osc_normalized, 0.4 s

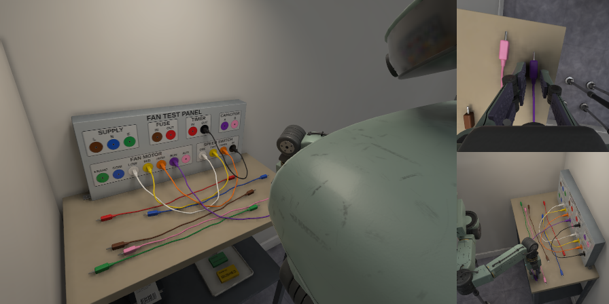R 555 -294 25, 5 -29 -96, -99 -16 0, 22. Base. Camera 122 272 529, 74 -49 -46, -52 -85 7

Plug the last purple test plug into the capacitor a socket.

[0.000, 0.000, 0.000, 0.000, 0.000, 0.000, 0.99, 0.000, 0.000, 0.000]
